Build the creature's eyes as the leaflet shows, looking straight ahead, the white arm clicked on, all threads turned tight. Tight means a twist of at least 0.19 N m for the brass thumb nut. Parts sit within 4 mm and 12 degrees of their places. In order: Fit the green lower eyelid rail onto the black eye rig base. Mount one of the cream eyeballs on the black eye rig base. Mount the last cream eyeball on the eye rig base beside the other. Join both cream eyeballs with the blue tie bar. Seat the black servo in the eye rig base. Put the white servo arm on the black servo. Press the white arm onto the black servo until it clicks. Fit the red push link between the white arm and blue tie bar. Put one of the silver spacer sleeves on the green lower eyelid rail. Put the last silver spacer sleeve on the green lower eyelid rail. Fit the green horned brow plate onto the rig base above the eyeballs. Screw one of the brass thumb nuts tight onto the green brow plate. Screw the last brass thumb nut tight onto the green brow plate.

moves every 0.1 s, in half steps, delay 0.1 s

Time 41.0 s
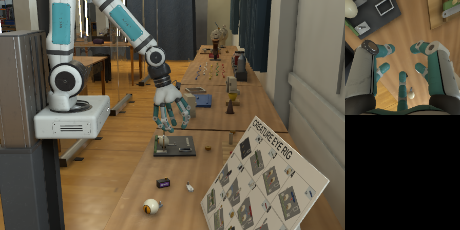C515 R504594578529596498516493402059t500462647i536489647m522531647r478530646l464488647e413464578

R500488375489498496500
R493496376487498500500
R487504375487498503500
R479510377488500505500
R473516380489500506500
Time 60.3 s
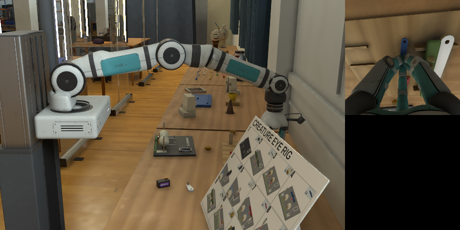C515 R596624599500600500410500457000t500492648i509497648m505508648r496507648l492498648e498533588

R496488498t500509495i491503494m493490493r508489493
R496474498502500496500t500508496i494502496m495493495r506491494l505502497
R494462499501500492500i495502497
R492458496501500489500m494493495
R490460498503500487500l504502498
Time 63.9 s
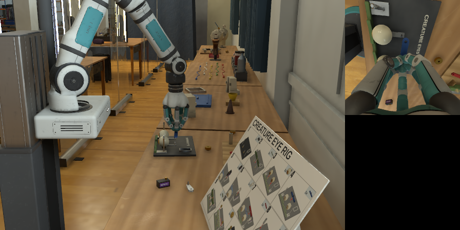C515 R503612628500600500568500427000t500493648i509498647m504508647r495507648l492498647e445472596

R499504498501500502500
R499498498
hold
hold
R499500498499498498500
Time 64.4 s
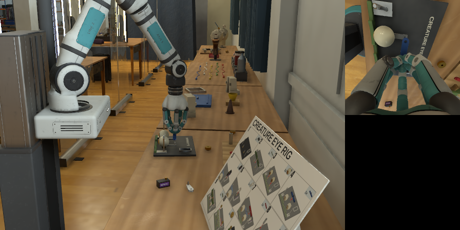C515 R503614628498600500569501427000t500492647i509497647m504508647r495506648l492497647e447473597

R497502500496496498500
R497504500496496498500
R497504500497496500500
R497506500
R499508498
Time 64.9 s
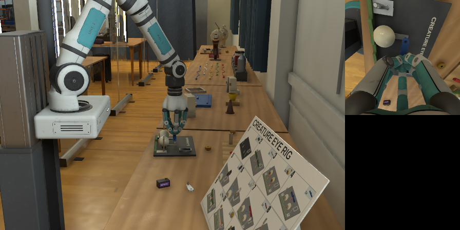C515 R503616628499600497571499430000t500492647i509497647m504508647r495506648l492497647e447474598

R499508498
R499506498
R499506498
R499506498
R499506498
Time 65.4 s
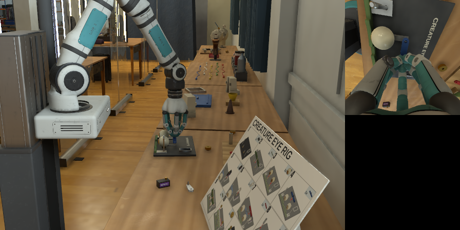C515 R503618628499600497571499430000t500492647i509497647m504508647r495506648l492497647e449475599

R499506498
R499506498
R499504498500500497500
hold
R497498497500500500500
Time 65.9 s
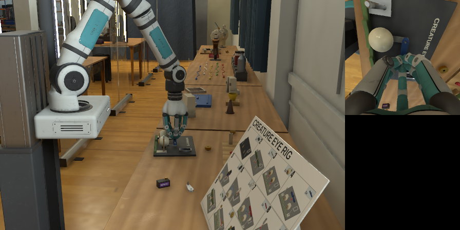C515 R503620628500600497571498430000t500492647i509497647m504508647r495506648l492497647e450475600

hold
hold
Rt500507497i496501498m495493496r506492495l504502498
Rt500503499i499501499m498498498r502497498l501501499
Rt500500499i501500500m500501500r500500499l499500500
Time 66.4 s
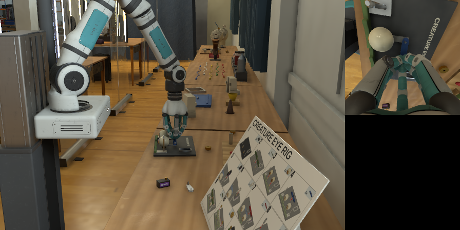C515 R503620628499600497571498430001t500492648i509497647m505508647r495507648l492498647e450475600

Rt500499500r499501500
Rm500501500
Rt500499500i501499500m501501500r499501500l499499500
Rt500497499i503499499m502502499r498502499l497499499
Rt500492499i506498500m504504500r495505499l494498500
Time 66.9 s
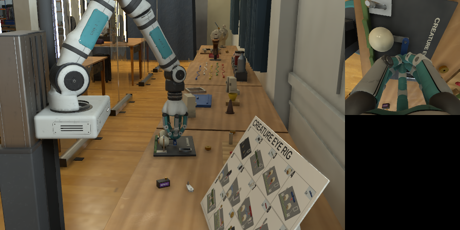C515 R503620628499600497571498430005t500490648i510497647m505510648r494508648l490497647e450475600

Rt500494499m504503499r496504499
Ri502499500l497499500
Rt500500499m501500500r499501500
Rt500501500
Rr501500500
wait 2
R499482498
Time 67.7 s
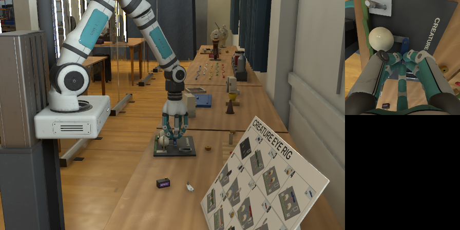C515 R503620628499600497571498430015t500485647i515495647m509512647r491512647l486495646e450475600

R497466497502502499500t500498500i501500500m501501500r499501500l499499500
R494450484502510496500t500495500i504499500m503504500r497504500l495498500
R492442465504520492500t500492500i508497500m505507500r495507500l492497500
R490448441507534486500t500490500i510497500m506509500r494509500l490497500
R488460419510546481500t500489500i511496501m507510500r493509500l489497501
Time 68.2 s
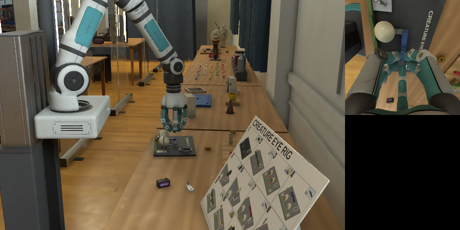C515 R502610625503600498565497424023t500480647i518494646m511515647r489515647l482494646e442470594

R484466406512554483500t500489500i512496501m507510500r493510500l489496501
R482470400511558485500t500489500i511496500m507509500r493509500l489496500
R483476395511562491500t500493500
R484482391510566497500
R485490388507566502500
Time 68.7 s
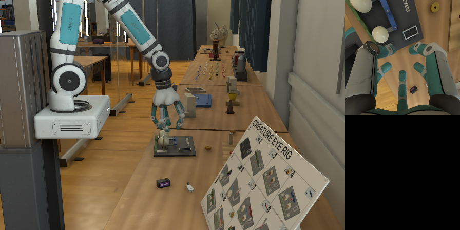C515 R499601600517598504519501402055t500464647i533489647m521528647r479528647l467489646e421464580

R485496388505566506500i501500500l499500500
R486500389504566507500
R488504388502566506500
R486510387501566504500
R485514388500566503500
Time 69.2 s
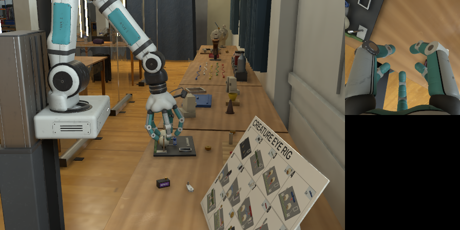C515 R495600569515599500457507410058t500463647i535488647m522530647r478530647l465488646e416464578

R486520389500566500500
R488526395500562497500
R492536415500548497500
R497542443500534497500
R502540467499518498500
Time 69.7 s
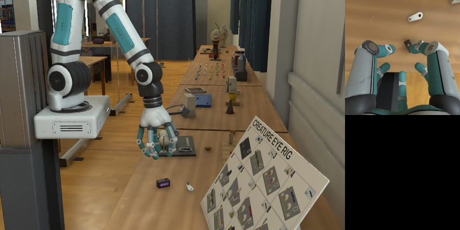C515 R491607541514599494415509448058t500463647i535489647m522530647r478530647l465488646e425465572

R503530485499506498500
R502516496
hold
hold
hold
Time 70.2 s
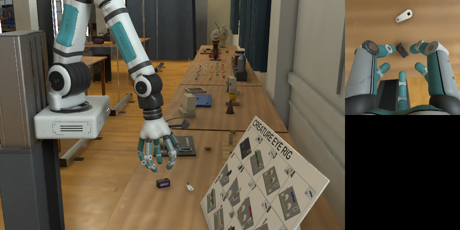C515 R492614537515599493411510456058t500463647i535489647m522530647r478530647l465488646e433467567

hold
R502510499502500506500
R505524496506502511500
R506536495507502515500
R508544494508502516500
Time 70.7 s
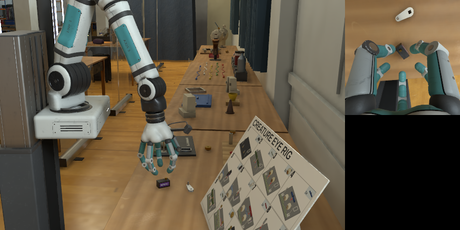C515 R492617536509599496410506457058t500463647i535489647m522530647r478530647l465488646e437468565

R507544496509500514500
R505538496505500509500
R502524499
R500512500501500502500
R497504500
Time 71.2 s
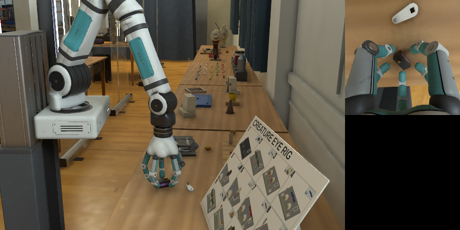C515 R494627536500600500410500457058t500463647i535489647m522530647r478530647l465488646e450475558

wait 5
R498500501
hold
hold
hold
Rt500504500i497501500m497497500r503497500l503501500
Rt500507500i493502500m495494500r505494500l506502500
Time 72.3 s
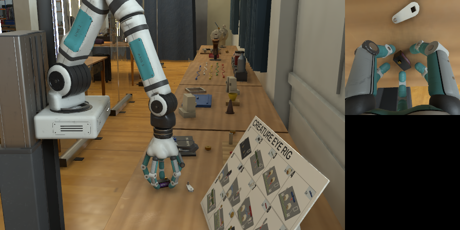C515 R494628536499600501410500457058t500463647i535489647m522530647r478530647l465488646e451475558

Rt500510500i490503500m494492500r506492500l509503500
Rt500511500i489504500m493491500r507491500l510504500
Rt500511500i489504500m493491500r507490500l511504500
Rt500504500i489504500m498497500r502497500l511504500
Rt500499499i489503500m500500499r500500499l512504500
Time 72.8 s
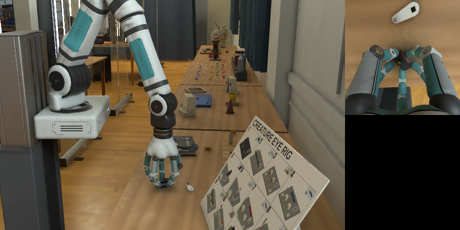C515 R494628536499600501410500457037t500474648i523493647m516522648r484522648l476492647e451475558

Rt500507497i497501498m494493496r507493496l503501498
Rt500513495i493502494m489487493r511487493l506502494
Rt500517493i487504490m485482489r515482489l511503490
R498496501t500515493i486503491l512503492
R498492501m485489491r515489491l512500494
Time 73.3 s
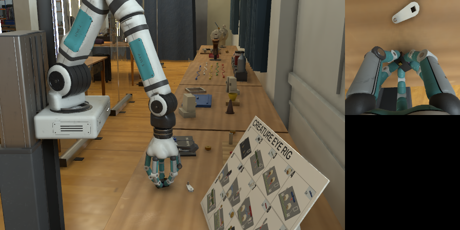C515 R493628536499600501410500457028t500478647i516497644m515516646r484515646l484497644e451475558

R497484500499500498500i487500493m485491492r516491492
R497474500497500497500i487499493l512499494
R496464501498500494500m484492492r517492492l512498494
R496458501496500493500
R494462502496500493500
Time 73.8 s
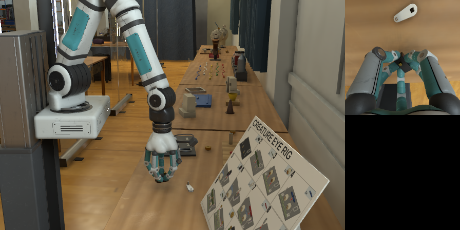C515 R493622536502600499410501457026t500479646i515497644m515515646r485514646l484497644e446472561

R496470501496500493500i487498493m483493492r518493491l512497494
R496480501
R499490498499500498500t500513493i487497493m482493492r519493491l512496494
hold
Ri487496493m481494491r520494491l512496494
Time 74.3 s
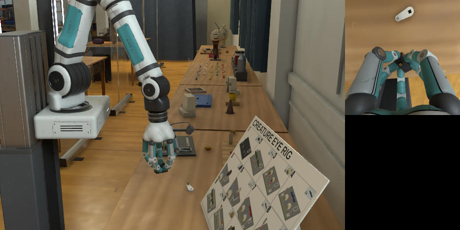C515 R493616536507600497410505457026t500479646i515497644m515515646r485514646l484496644e438469565

hold
R499500506500496500500
R502498512499488498500i486495493m480495491l512495494
R505498522497476497500
R507498533496464495500r521494491l512494495
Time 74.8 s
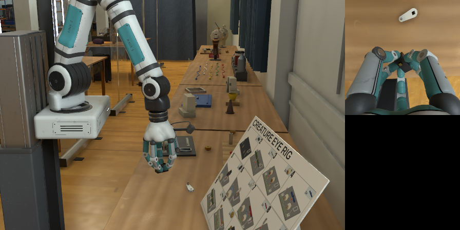C515 R493616538508600496413505451026t500479646i515496644m515515646r485514646l484496644e438469565

R510498546495452494500
R513498557495440494500
R514500561492434494500i486494493l512494494
R516500562492432494500
R514498564492432494500
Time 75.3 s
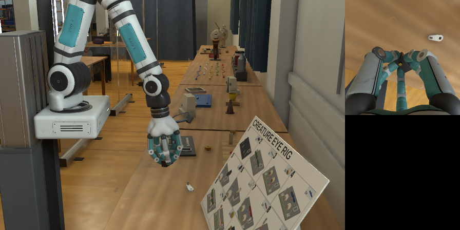C515 R497616552515599496450504413026t500479646i515496644m515515646r485514646l484495644e436468570

R516498562491432495500
R514500564491432495500
R515500565491432495500
R517498564491432495500
R517498564489432496500
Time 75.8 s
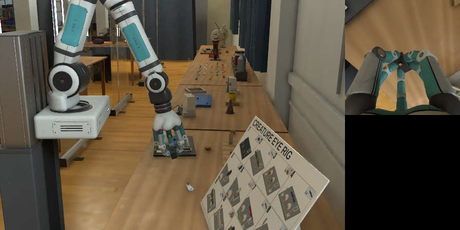C515 R502616571521598498514495401026t500479646i515495644m515515646r485514646l484494644e436467576

R517498564489432499500t500514492l512494494
R517498564488432502500
R517498564488432505500
R517498564489432506500
R516500560491436510500
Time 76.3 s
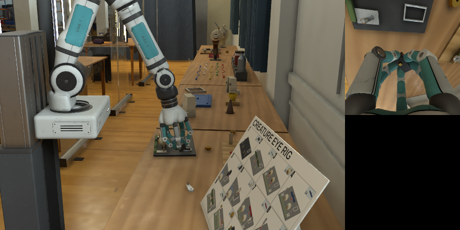C515 R507616589520598501572486432026t500479646i515495644m515515646r485514646l484494644e439468581

R516500557492438515500
R515498555491440518500
R514498551494442518500
R513502544496450517500
R509508536499458514500
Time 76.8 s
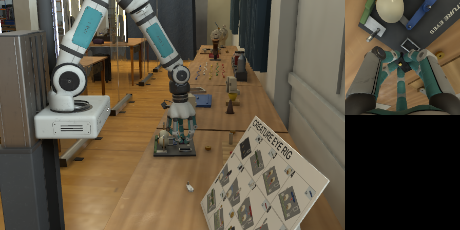C515 R511616604505600500598495483026t500479646i515495644m515515646r485514646l484494644e447472587

R506514526501470510500
R503520513499484506500
R501518504500492503500
hold
hold
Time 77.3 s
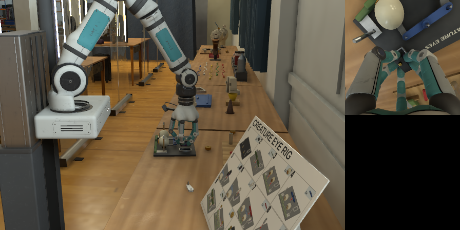C515 R513620610497600499600503504026t500479646i515495644m515515646r485514646l484494644e455476592

hold
hold
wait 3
R497500497503500500500t500515492l511495495
R497500497504500502500
R499502496508500504500
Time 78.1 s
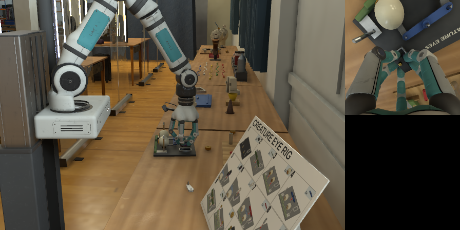C515 R512621610498600500600502503026t500479646i515495644m515515646r485514646l484494644e455476591

R499502496509500505500
R499502496508500504500
R499500498507500502500
R499502496509500505500
R501506494512500505500
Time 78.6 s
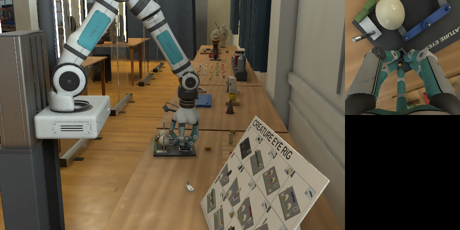C515 R512622609494600507600506504026t500479646i515495644m515515646r485514646l484494644e457477590

R500508497508500504500
R499508498
R500504497
R502500493
R502498493
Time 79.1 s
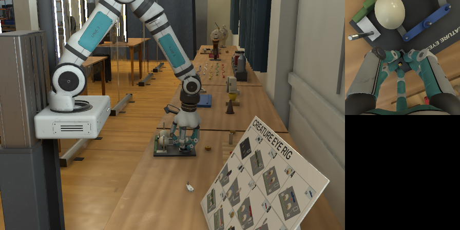C515 R513624609491599513600509504026t500479646i515495644m515515646r485514646l484494644e460479589

R502498496
R500500497495500497500
R499500498488500492500
R498504501484500490500t500516491r521495490l511496495
R497506503484500490500
